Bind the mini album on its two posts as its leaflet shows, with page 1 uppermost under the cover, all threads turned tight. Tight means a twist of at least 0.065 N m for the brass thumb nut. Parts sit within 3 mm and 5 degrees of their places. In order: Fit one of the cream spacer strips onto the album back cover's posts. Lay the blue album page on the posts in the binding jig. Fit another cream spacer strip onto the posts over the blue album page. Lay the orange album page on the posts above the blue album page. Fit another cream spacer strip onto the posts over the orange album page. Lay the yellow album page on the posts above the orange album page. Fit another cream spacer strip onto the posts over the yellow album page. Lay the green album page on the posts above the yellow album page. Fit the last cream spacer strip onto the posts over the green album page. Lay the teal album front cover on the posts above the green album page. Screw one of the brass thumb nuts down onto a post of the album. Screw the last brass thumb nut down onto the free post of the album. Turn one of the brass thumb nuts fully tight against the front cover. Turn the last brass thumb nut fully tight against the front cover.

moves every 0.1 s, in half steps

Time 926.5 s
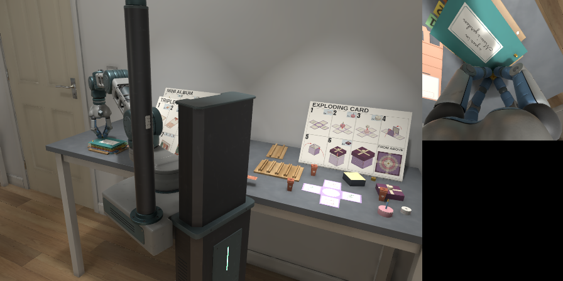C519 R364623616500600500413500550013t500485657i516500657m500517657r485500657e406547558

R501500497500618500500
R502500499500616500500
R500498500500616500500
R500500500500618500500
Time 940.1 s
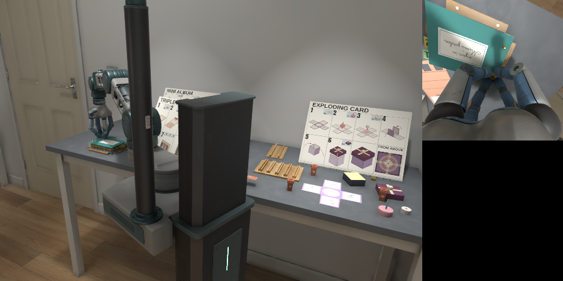C519 R364623615500600500444500583012t500485657i516500656m500517657r485500657e406546558

R499500498500616500500
R499500498500618500500
R499500498500618500500i495500498m500492496
R499500498500616500500
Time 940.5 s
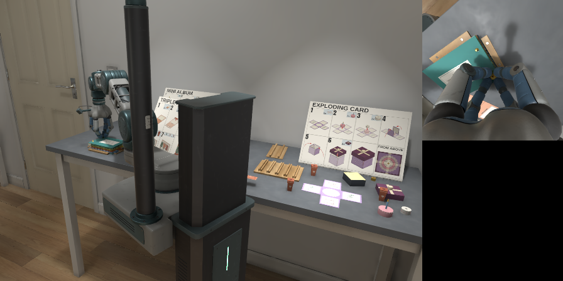C519 R364623615500600500526500597012t500485657i516500657m500516657r485500657e404547556

R500500500500616500500
R500500500500616500500
R498502501500618500500r505500498
R498502501500618500500
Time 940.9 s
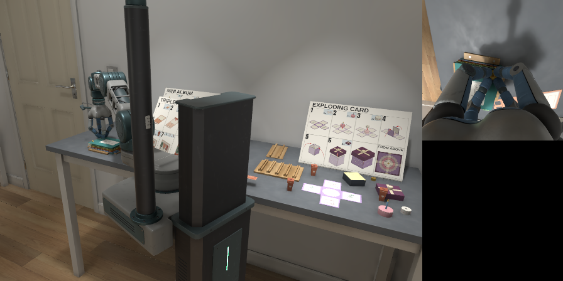C519 R363623615500600500590500544012t500485657i516500657m500516657r485500657e402549555

R498500501500616500500
R498502501500616500500
R501502502500616500500t500502499i496500498m500494497r504500498
R501500502500618500500t500501499i499500499m500498499r501500499
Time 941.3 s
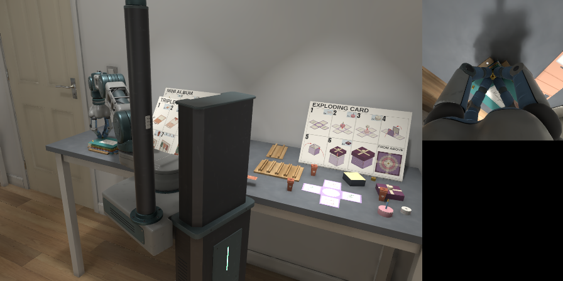C519 R363623615500600500596500471012t500485657i516500657m500516657r485500657e402551555

R501502502500610500500t500499500i501500500m500501500r499500500
R501502502502570499500t500497500i503500500m500503500r497500500
Rt500496500i504500500m500504500r496500500
R500500500500504500500
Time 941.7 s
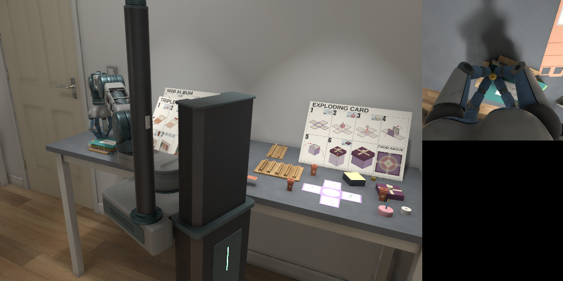C519 R363624615500600500568500427019t500481657i519500657m500519657r481500657e401551554

hold
Rt500498500m500502500r498500500
hold
R498500501500474500500t500498501i501500501r498500501
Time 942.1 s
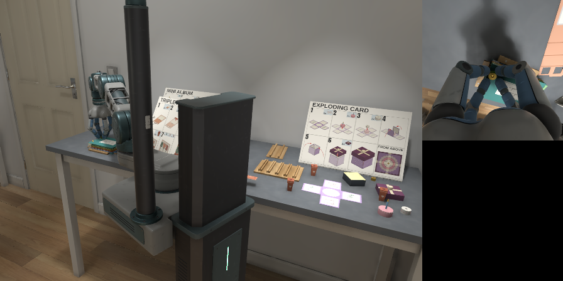C519 R363624615500600500568500427023t500479657i521500657m500521657r479500657e401551554

R500498500500428500500t500499501e499502498
R500498500500394500500
R499498498500384500500
R500500500500382500500
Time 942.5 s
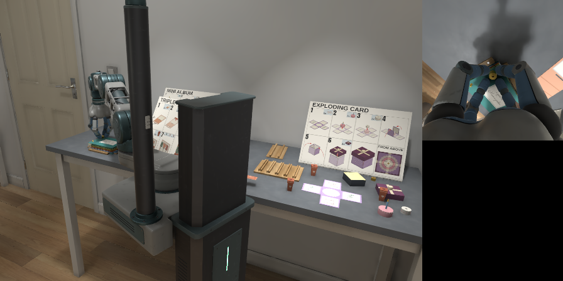C519 R363623615500600500599500484024t500478658i522500658m500522657r478500658e401551554

R503500501500382500500
R500500500500382500500
R500500500500382500500
R500500500500382500500
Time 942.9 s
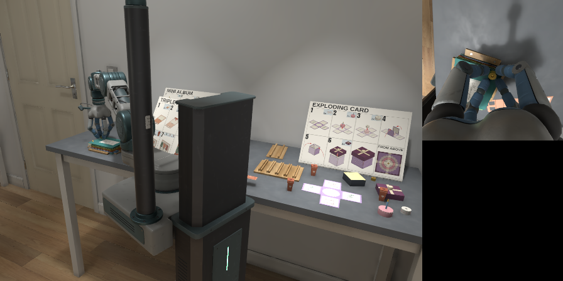C519 R363623615500600500569500572024t500478658i522500658m500522657r478500658e402549555

R500500500500382500500
R500498500500382500500
R500500500500384500500
R502500499500384500500
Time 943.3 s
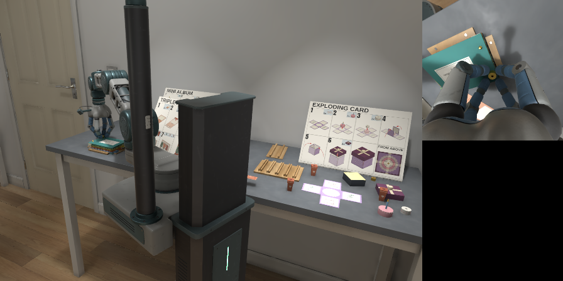C519 R363623615500600501501499600024t500478658i522500658m500522657r478500658e404547557

R500500500500382500500
R500500500499382498500
R500500500499382498500
R500500500500382500500
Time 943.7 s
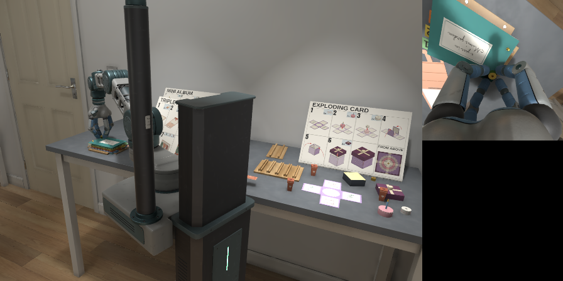C519 R363623615500600500424500565024t500478658i522500658m500522657r478500658e406547558

R502500499500382500500
R502500499500382500500
R500498500500384500500
R500498500500384500500
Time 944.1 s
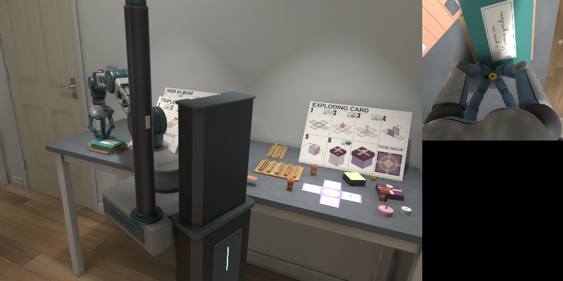C519 R364623615500600500401500485024t500478658i522500658m500522657r478500658e408546559

R500500500500382500500
R500500500499382498500
R500500500500382500500
R500500500500382500500
